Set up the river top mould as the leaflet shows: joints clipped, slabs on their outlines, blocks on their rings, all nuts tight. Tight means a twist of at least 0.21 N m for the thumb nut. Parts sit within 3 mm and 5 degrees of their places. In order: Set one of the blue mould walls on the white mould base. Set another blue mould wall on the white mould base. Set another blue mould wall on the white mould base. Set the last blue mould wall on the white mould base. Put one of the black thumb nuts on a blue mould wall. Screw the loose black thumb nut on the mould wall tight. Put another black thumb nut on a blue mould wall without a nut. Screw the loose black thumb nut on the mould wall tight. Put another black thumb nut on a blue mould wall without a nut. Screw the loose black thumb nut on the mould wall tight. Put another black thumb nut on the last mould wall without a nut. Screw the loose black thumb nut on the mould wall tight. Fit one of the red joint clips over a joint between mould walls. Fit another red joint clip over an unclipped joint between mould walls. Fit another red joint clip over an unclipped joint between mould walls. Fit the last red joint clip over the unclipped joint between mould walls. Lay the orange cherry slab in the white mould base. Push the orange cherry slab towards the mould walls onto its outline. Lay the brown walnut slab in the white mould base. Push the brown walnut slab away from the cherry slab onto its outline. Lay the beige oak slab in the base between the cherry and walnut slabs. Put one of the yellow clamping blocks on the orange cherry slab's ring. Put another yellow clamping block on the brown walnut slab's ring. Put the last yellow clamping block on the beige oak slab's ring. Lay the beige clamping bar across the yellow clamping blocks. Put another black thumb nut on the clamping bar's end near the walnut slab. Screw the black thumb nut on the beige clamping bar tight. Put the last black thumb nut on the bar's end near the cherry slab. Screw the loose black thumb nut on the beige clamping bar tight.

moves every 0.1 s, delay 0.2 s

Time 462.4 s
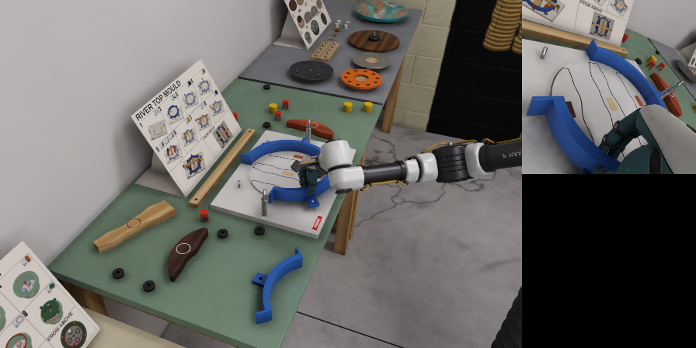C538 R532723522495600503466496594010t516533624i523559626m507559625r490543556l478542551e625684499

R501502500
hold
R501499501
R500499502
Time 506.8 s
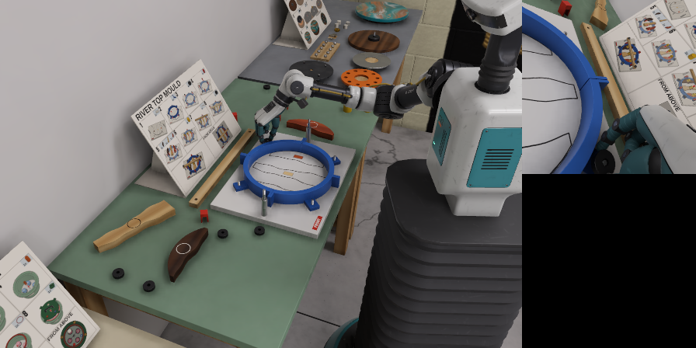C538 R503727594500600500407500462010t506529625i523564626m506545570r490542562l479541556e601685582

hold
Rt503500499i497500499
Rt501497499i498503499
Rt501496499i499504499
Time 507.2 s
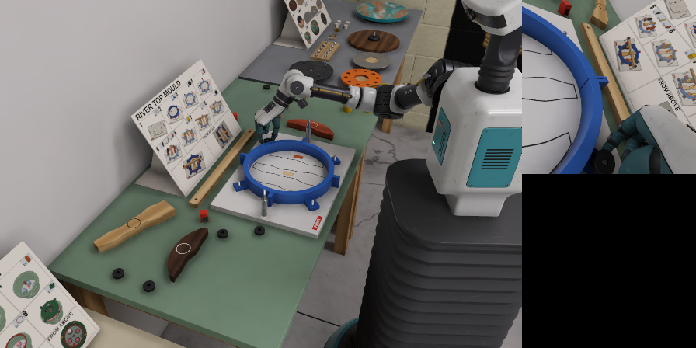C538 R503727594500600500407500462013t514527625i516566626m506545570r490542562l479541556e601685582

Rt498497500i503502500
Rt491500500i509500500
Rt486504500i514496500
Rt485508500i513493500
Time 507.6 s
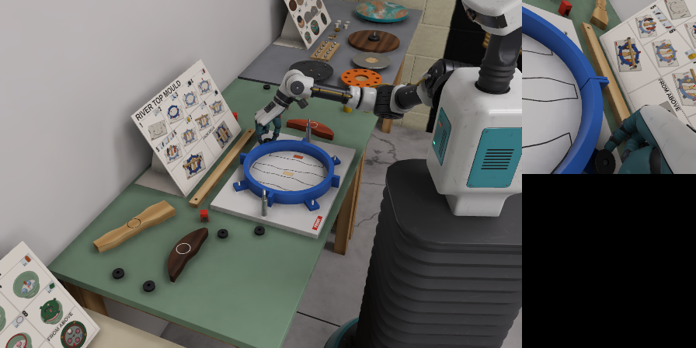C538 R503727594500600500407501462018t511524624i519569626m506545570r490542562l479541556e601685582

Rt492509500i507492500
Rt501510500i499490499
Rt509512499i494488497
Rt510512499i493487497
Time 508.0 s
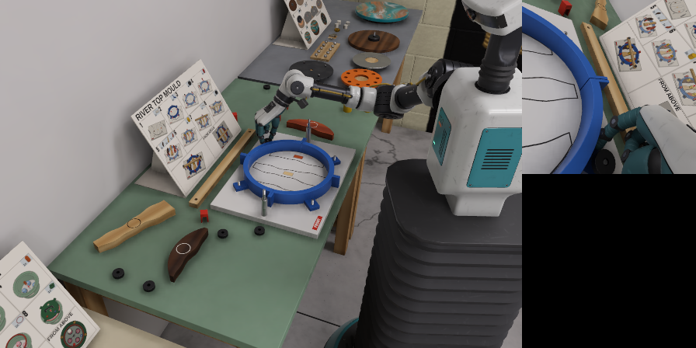C538 R503727594500600500407501462005t499533625i531561626m506545570r490542562l479541556e601685582

Rt511507499i495490497
Rt511507499i494491497
Rt512507499i494491496
Rt512508498i493491496
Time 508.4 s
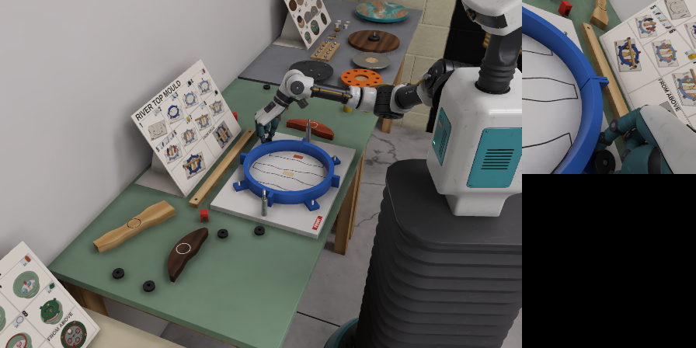C538 R503727594500600500407500462004t501534625i529560626m506545570r490542562l479541556e601685582

Rt512509497i494490496
Rt512510497i494490496
Rt511512496i494489496
Rt510513496i495488496
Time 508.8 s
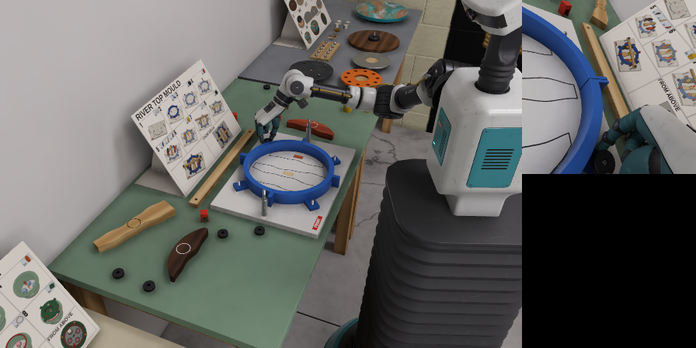C538 R503727594500600500407500462010t508529625i522564626m506545570r490542562l479541556e601685582

hold
Rt503498500i498502500
Rt501496500i499505500
Rt499496500i501504500
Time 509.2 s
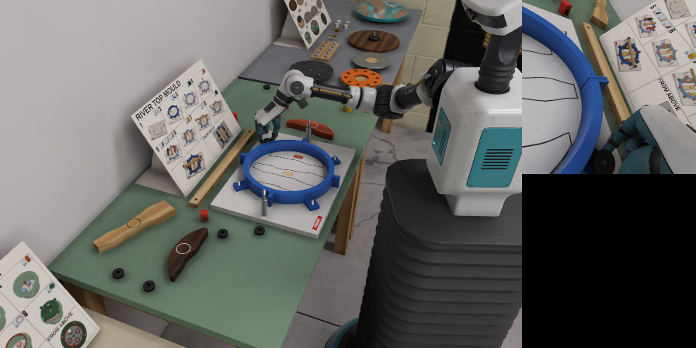C538 R503727594500600500407500462012t514528625i515565626m506545569r490542562l479541556e601685582

Rt493498500i506502500
Rt487502500i512497500
Rt485507500i514494500
Rt490509500i511492500
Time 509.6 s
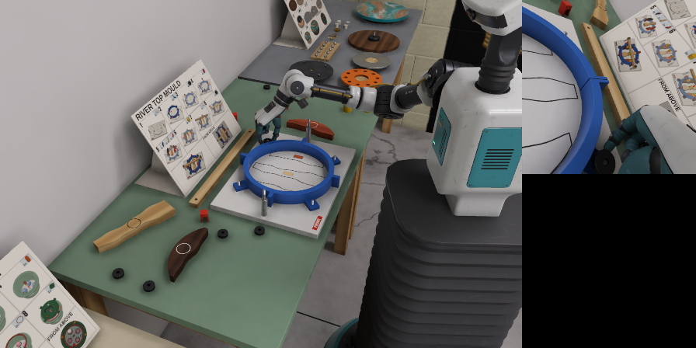C538 R503727594500600500407500462018t510524625i519569626m506545570r490542562l479541556e601685582

Rt498510499i503491499
Rt506512499i496489498
Rt510512498i493487496
Rt511507500i494490497
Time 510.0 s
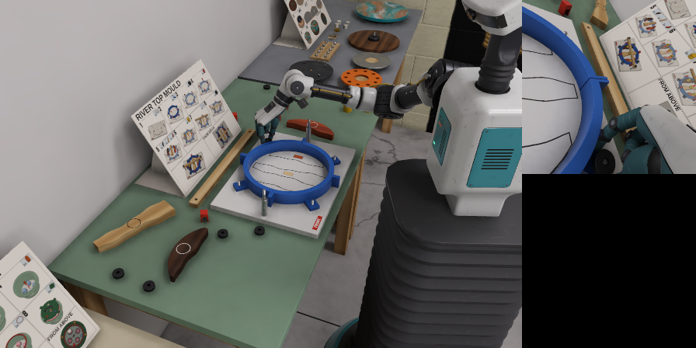C538 R503727594500600500407501462003t499534625i531560626m506545570r490542562l479541556e601685582

Ri494491497
Rt511507499i493491497
Rt511508498i493491496
R501499499t512508497i493491496
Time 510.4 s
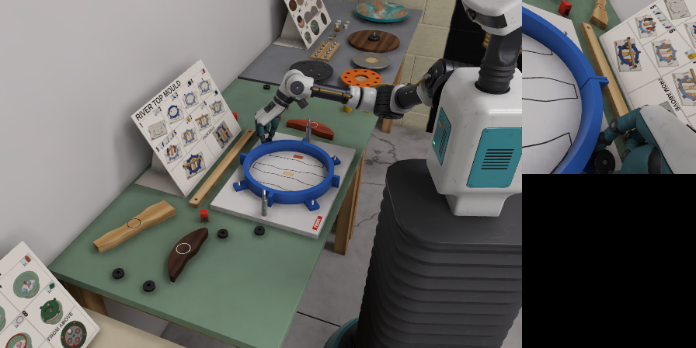C538 R503727594500600500407500462004t502533625i528560626m506545570r490542562l479541556e601685582

Rt513510497i494490496
Rt512511497i494489496
Rt511512496i495488496
Rt510513496
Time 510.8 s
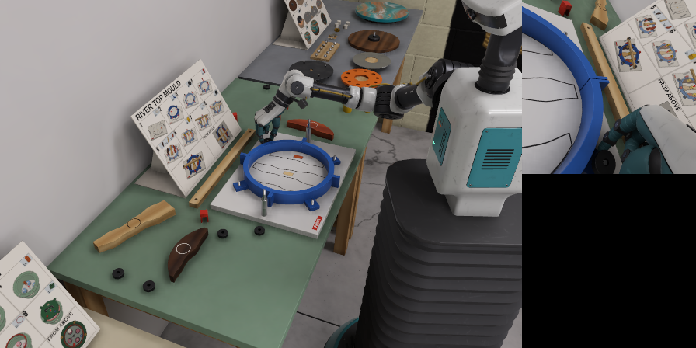C538 R503727594500600500407500462010t508529625i521564626m506545570r490542562l479541556e601685582

Rt504500500i498501500
Rt502497500i499504500
Rt501496500i500504500
Rt497498500i504502500
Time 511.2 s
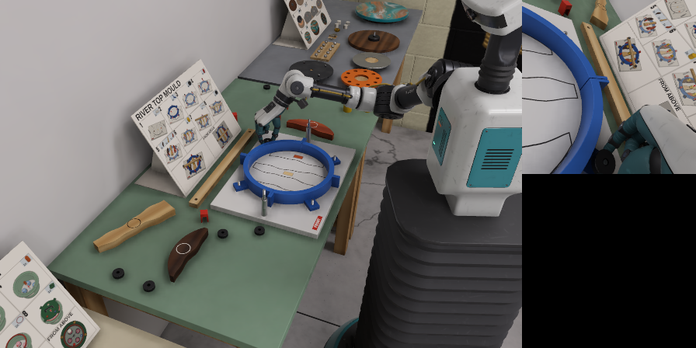C538 R503728594500600500407500462014t514526625i515566626m506545570r490542562l479541556e601685582

Rt490501500i510499500
Rt485505500i514495500
Rt486508500i513493500
Rt493509499i506492499
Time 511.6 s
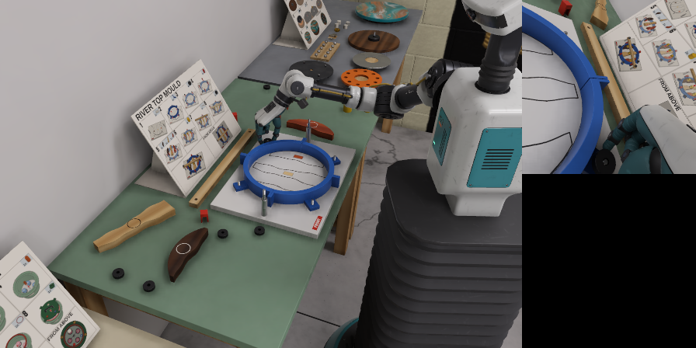C538 R503728594500600500407501462017t508524625i522568626m506545570r490542562l479541556e601685582

Rt503511499i498490498
Rt509513499i493487497
Rt512508500
Ri494490497
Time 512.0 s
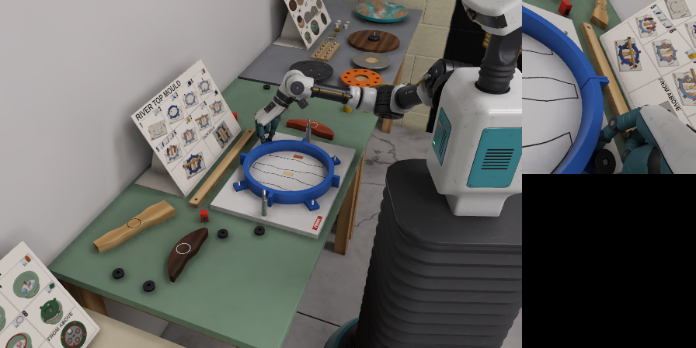C538 R503728594500600500407501462003t500534624i530560626m506545570r490542562l479541556e601685582

Rt511508499
Rt512508498i494491496
Rt512508498i493491496
Rt513509497i492490496
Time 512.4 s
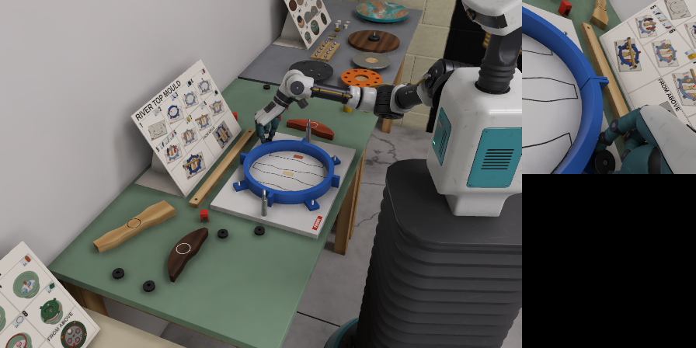C538 R503727594500600500407500462006t502532625i527561626m506545570r490542562l479541556e601685582

Rt513510497i493489496
Rt512512496i494488496
Rt511514496
Rt505501500i497500500
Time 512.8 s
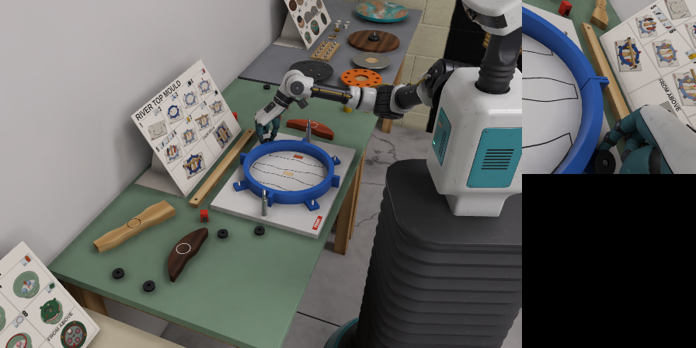C538 R503728594500600500407500462013t510527625i518565626m506545570r490542562l479541556e601685582

Rt503499500i499502500
Rt501497499i499504499
Rt499497499i502503499
Rt493499500i508500500
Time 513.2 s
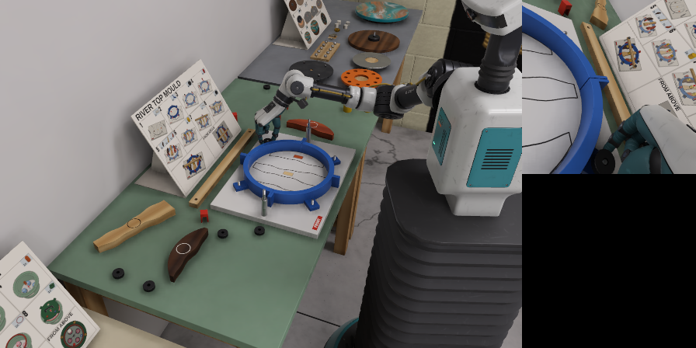C538 R503728594500600500407500462016t514525625i515568626m506545570r490542562l479541556e601685582

Rt487503500i513496500
Rt485508500i514493500
Rt491509500i509492500
Rt499510500i501491499
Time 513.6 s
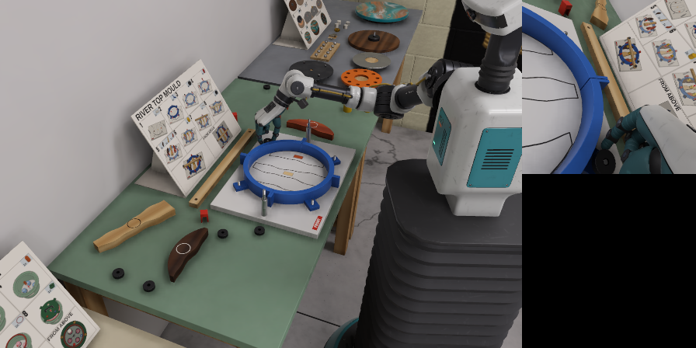C538 R503728594500600500407501462014t502526625i528566626m506545570r490542562l479541556e601685582

Rt507512499i494488497
Rt510513498i492487496
Rt512508499i494490497
Ri494490497
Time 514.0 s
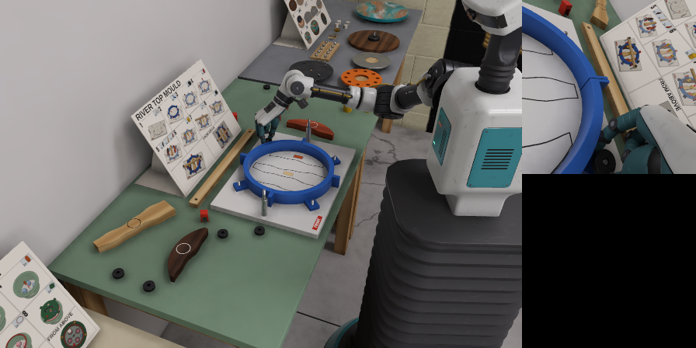C538 R503728594500600500407501462004t500534625i530560626m506545570r490542562l479541556e601685582

Rt512508499
Rt512509498i493490496
Rt513510498i493490496
Rt513511497i493489496
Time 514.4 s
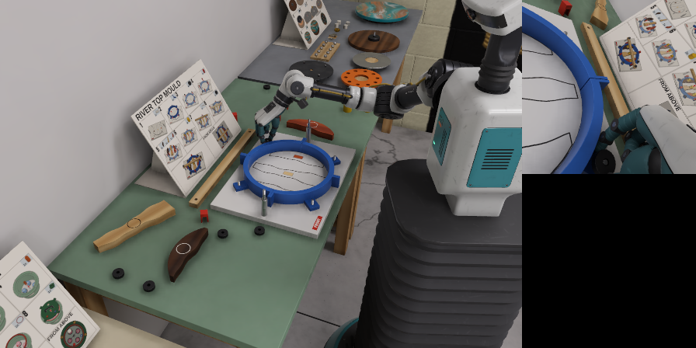C538 R503728594500600500407500462008t503531625i526562626m506545570r490542562l479541556e601685582

Rt513512497i494488496
Rt511513496i495487496
Rt509514496
Rt502499499i498500499
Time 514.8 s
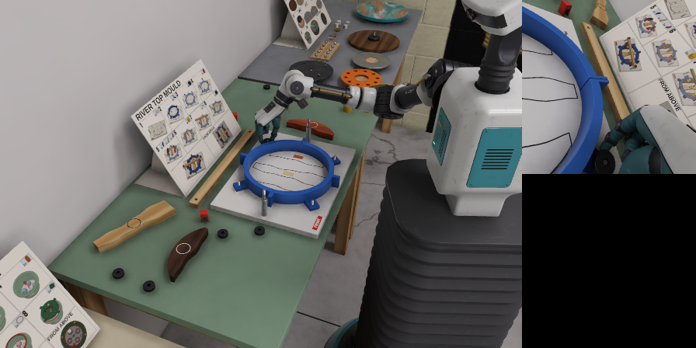C538 R503728594500600500407500462012t512528625i518565626m506545570r490542562l479541556e601685582

Rt500496499i500504499
Rt499496500
Rt494498500i505502500
Rt488502500i511498500
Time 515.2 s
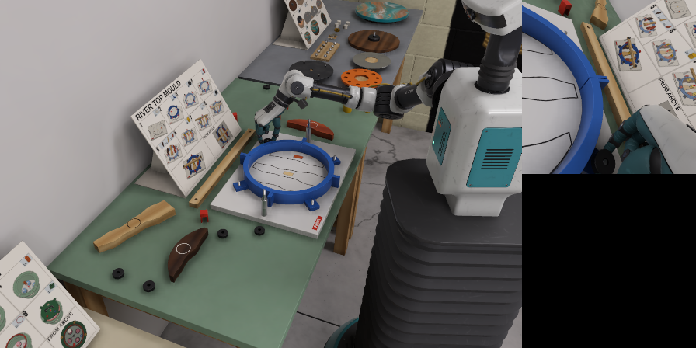C538 R503728594500600500407500462016t515525624i515568625m507545570r490542562l479541556e601685582

Rt485506500i515494501
Rt487508500i512493500
Rt495509500i504492500
Rt505512499i497489498
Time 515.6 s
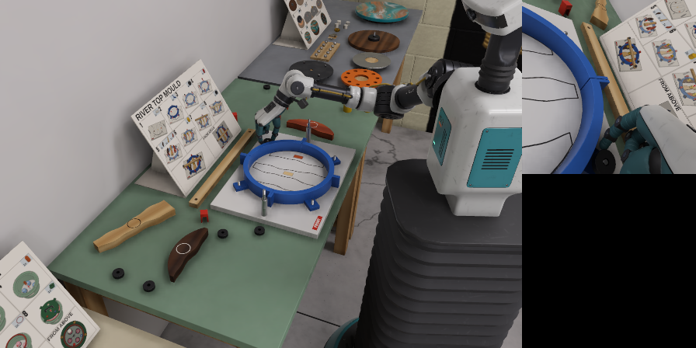C538 R503728594500600500407501462013t501527625i529566626m506545570r490542562l479541556e601685582

Rt510513499i493487497
Rt512508499i494490497
Ri494491497
Rt511507499
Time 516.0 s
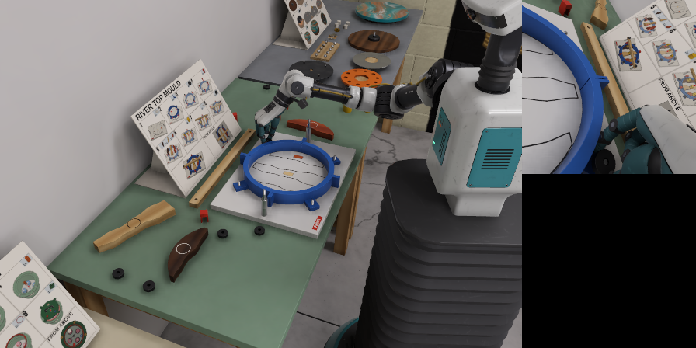C538 R503728594500600500407501462002t500535625i529559626m506545570r490542562l479541556e601685582

Rt511508498i494491496
Rt511509498i493491496
Rt512509497i492490496
Rt512511497
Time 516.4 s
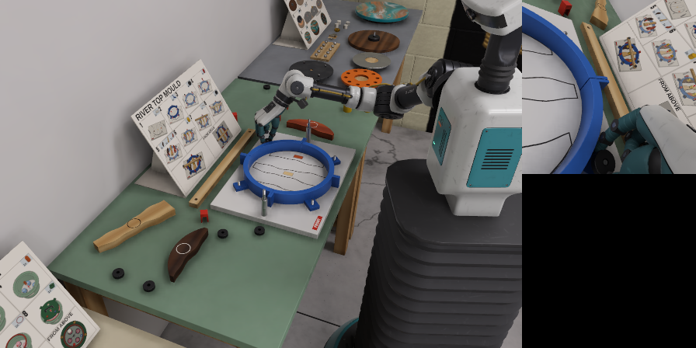C538 R503728594500600500407500462007t504531625i526562626m506545570r490542562l479541556e601685582

Rt511512496i495488496
Rt510513496i497488496
Rt504500499i496501499
Rt502497500i498503500
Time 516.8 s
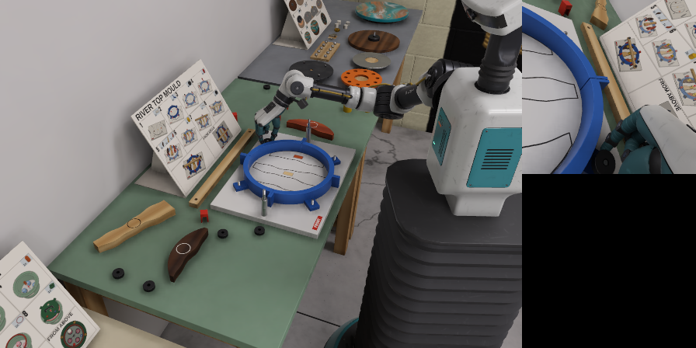C538 R503728594500600500407500462012t512528625i517565626m506545570r490542562l479541556e601685582

Rt501496500i500504500
Rt498497500i503503500
Rt491500500i509500500
Rt486504500i514496500
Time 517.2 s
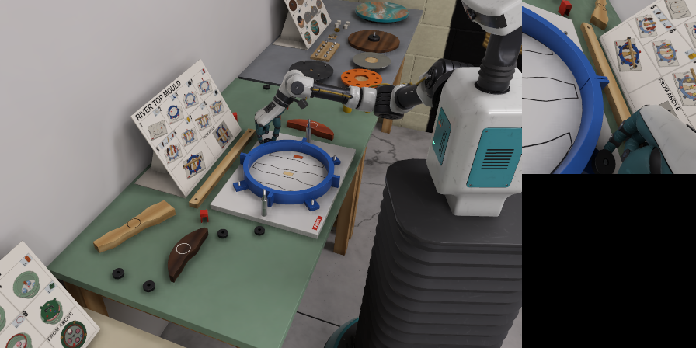C538 R503727594500600500407500462017t515524625i515568626m507545570r490542562l479541556e601685582

Rt485508500i513493500
Rt492509500i507492500
Rt501511499i499490498
Rt509513499i494488497
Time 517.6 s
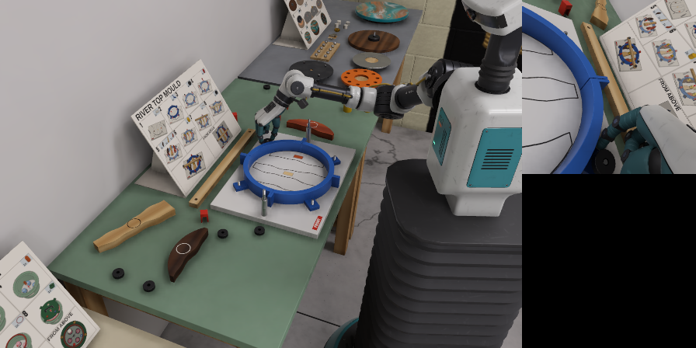C538 R503728594500600500407501462009t498530625i531563626m506545570r490542562l479541556e601685582

Rt510512498i493487496
Rt511507499i495491497
Ri494491497
Rt512507499
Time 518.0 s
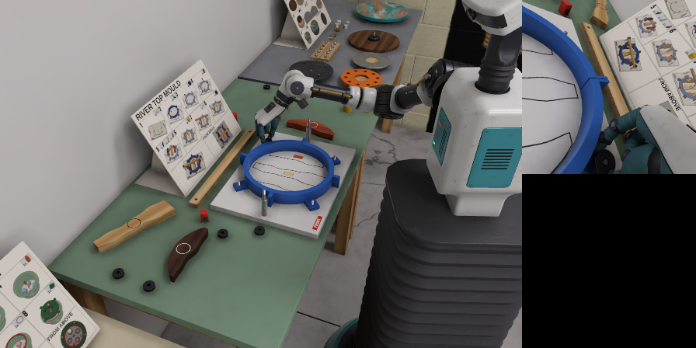C538 R503728594500600500407500462002t501535624i529560626m506545570r490542562l479541556e601685582

Rt512508498i493491496
Rt513509497i494490496
Rt513510497i493490496
Rt512511497i494489496
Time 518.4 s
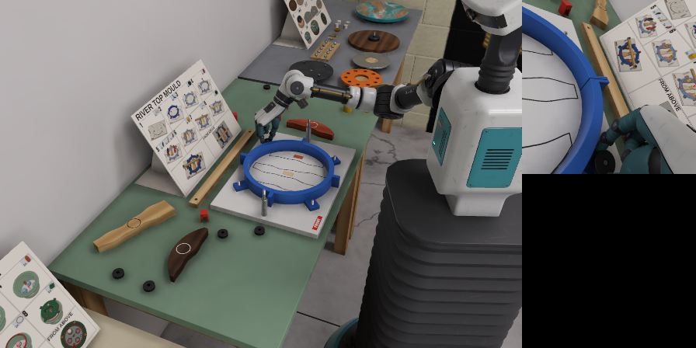C538 R503728594500600500407500462008t504531625i524563626m506545570r490542562l479541556e601685582

R501498499t511513496
Ri498487496
Rt503499500i498502500
Rt501496500i499504500
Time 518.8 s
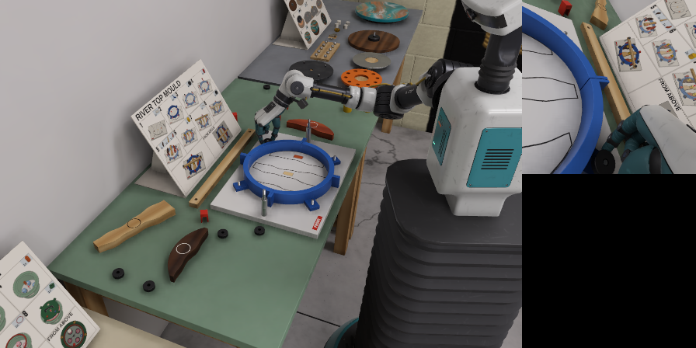C538 R503728594500600500407500462013t514527625i516565626m506545570r490542562l479541556e601685582

Rt499496500i501504500
Rt494499500i507502500
Rt488503500i512498500
Rt485507500i514494500
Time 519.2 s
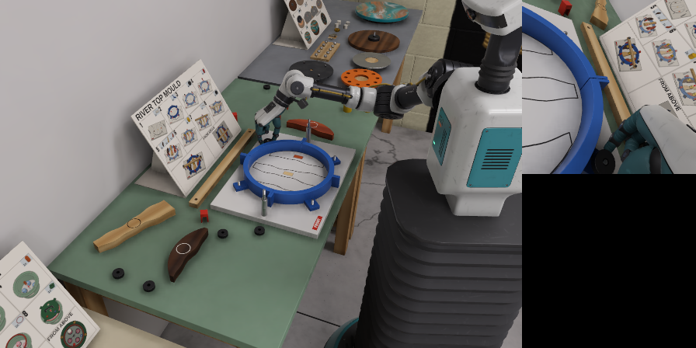C538 R503728594500600500407500462018t514524625i516569626m506545570r490542562l479541556e601685582

Rt489508499i510492499
Rt497509499i503491499
Rt506512499i496489498
Rt510513499i493487497
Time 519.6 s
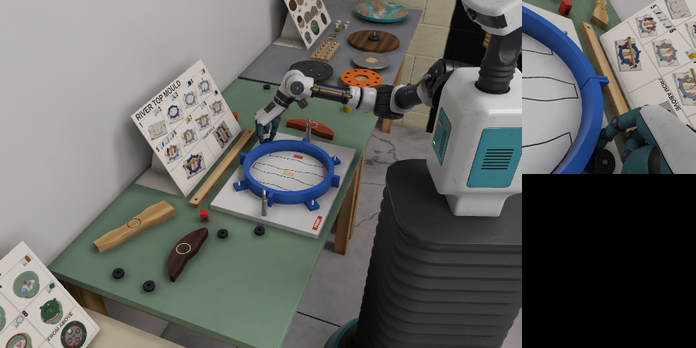C538 R503728594500600500407501462008t498530625i531563626m506545570r490542562l479541556e601685582

Rt511508500i494490497
Ri494490497
Rt511508499i494491497
Rt512508498i493491496
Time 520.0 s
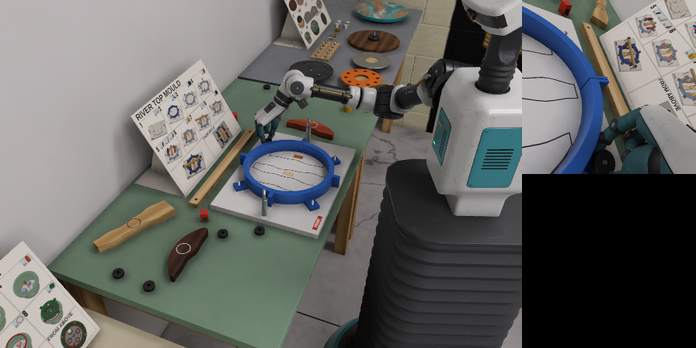C538 R503727594500600500407500462004t501533625i528560626m506545570r490542562l479541556e601685582

Rt513509497i493491496
Rt513510497i493490496
Rt513511497i494489496
Ri495488496
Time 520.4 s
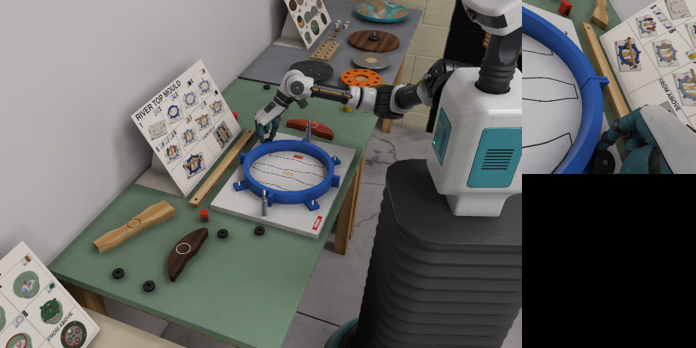C538 R503728594500600500407500462009t506530625i523564626m506545570r490542562l479541556e601685582

Rt510514496
Rt504500499i497500499
Rt502497499i499503500
Rt501496500i500504500
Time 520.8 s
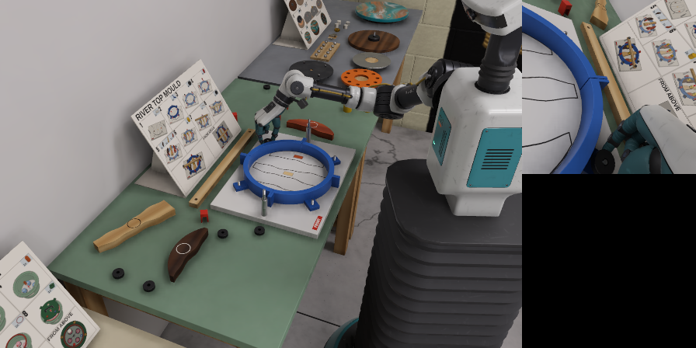C538 R503728594500600500407500462013t513527625i515566626m506545570r490542562l479541556e601685582

Rt497498500i504502500
Rt490501500i510499500
Rt485506500i514495500
Rt486508500i513492500
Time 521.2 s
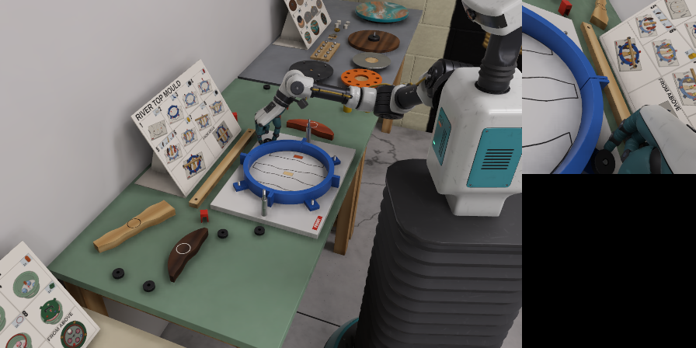C538 R503728594500600500407500462019t513523625i517570626m506545570r490542562l479541556e601685582

Rt494509500i506492500
Rt503511499i498490498
Rt509513499i493487497
Rt512508500i493489497
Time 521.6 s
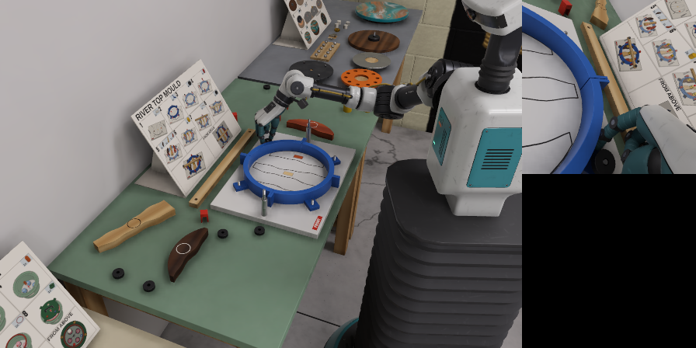C538 R503728594500600500407501462004t499533625i531561626m506545570r490542562l479541556e601685582

hold
Rt512508499i494490496
Rt512508498i494490496
Rt513509497i493490495
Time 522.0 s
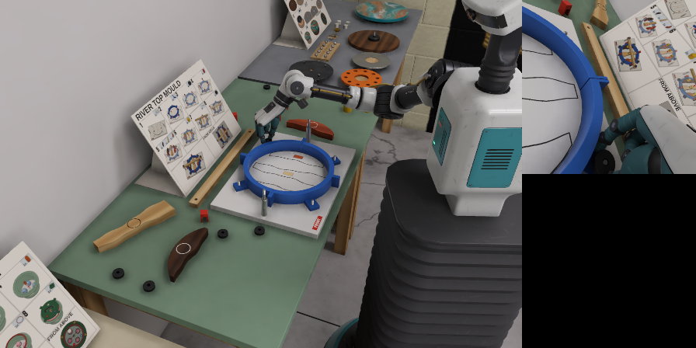C538 R503728594500600500407500462005t501532625i528561627m506545570r490542562l479541556e601685582

Rt513510497i493489496
Rt512511497i493488496
Rt511512496i495487496
Rt509513496i496487496
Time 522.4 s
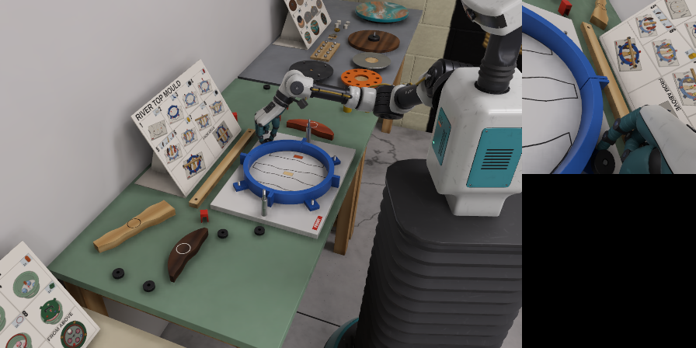C538 R503728594500600500407500462011t509528625i520565626m506545570r490542562l479541556e601685582

Rt504500499i497499499
Rt502498500i499502500
Rt501496500i500504500
Rt499497500i502503500
